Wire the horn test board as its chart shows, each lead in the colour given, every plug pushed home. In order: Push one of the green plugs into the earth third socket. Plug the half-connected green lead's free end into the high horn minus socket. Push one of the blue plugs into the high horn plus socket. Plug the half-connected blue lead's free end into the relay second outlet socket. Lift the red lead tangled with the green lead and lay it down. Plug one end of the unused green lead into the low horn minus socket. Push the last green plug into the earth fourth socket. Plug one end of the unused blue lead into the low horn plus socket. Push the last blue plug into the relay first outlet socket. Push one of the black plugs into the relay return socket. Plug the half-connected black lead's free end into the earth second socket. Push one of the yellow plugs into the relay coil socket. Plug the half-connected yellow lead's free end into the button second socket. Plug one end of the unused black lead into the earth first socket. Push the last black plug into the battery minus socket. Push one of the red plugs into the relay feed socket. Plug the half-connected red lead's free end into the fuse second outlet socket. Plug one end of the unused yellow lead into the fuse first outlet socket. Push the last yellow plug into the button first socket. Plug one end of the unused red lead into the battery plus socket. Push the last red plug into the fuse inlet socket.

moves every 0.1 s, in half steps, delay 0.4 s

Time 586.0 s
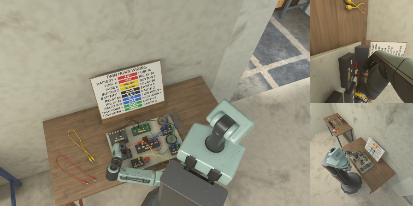C556 R470878413564560549441497580000t521542629i525565631m508554576r486552568e540847355

R502502499501500497500m500500499
R504502498503500494500t506520490i505479484r500500499
R503504501503500494500t505519490i505479485
R499506503503500494500t505521488i506478483
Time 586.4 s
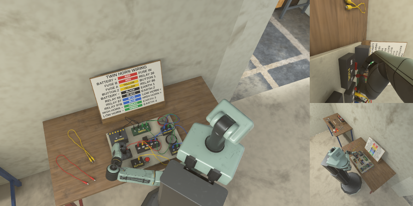C556 R470878413564560549441497581000t520543628i525566632m508554577r486552568e539847355

R502506499t505523487i506476481
R504506495500500500500
R503506501497500504500
R497506504496500505500
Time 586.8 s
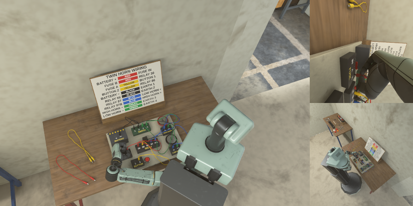C556 R471878413566556550441498581000t521543629i525565632m508554576r486552567e538846355

R500506500496500505500
R503506494496500505500
R501506497
R496506502
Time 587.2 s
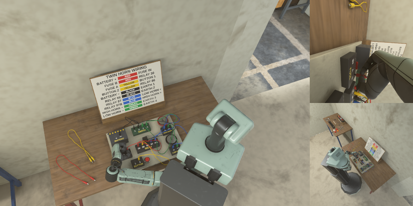C556 R471879413565557550441497581000t521543629i525565632m508554576r486552567e539846355

R497504499
R502504495
R501504497
R499504498
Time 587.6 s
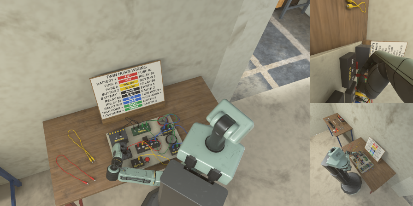C556 R471879413564560548441498581000t521544629i525566632m508554576r486552567e540847355

hold
R499504498
hold
hold
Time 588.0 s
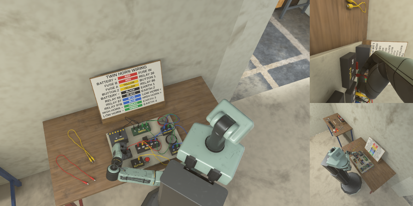C556 R471879413564560549441498581000t521544629i525566632m508554576r486552567e540847355

R498508496
R498510496
R502514495
R504516495
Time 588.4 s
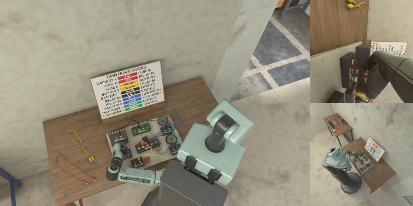C556 R471879413564560549441498581000t521544629i525566632m508554576r486552567e540847355

R505516497
R504518500
R502514499
R499518498
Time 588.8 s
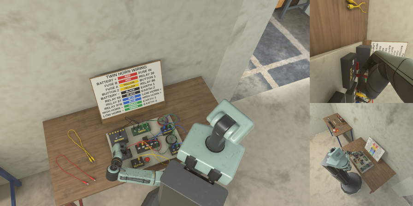C556 R471880413564560549441497581000t520544629i524566632m508554576r486552567e540847355

R500518496t506523486i506476482
hold
hold
R503516496
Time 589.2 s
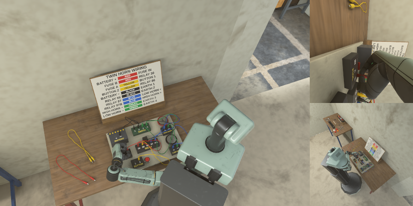C556 R471881413564560549441497581000t520544629i524566632m508554576r486552567e540846355

hold
hold
R502508499
R502500499
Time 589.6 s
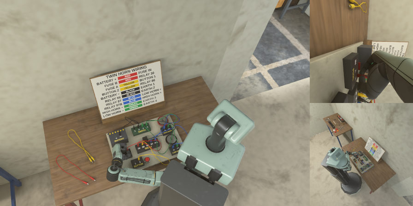C556 R471881413563560549441497581000t519544628i524566633m508554576r486552567e540847355

R502496499
hold
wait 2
R499500498t503518490i504481487
R499504498t501506497i501493496
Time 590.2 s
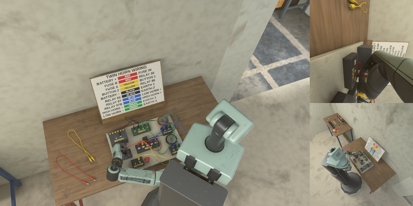C556 R471881413564560549441498581000t520544629i524566633m508554576r486552567e540847355

Rt500499500i500501500
hold
Rt501499500i500501500
Rt501499500i500501500
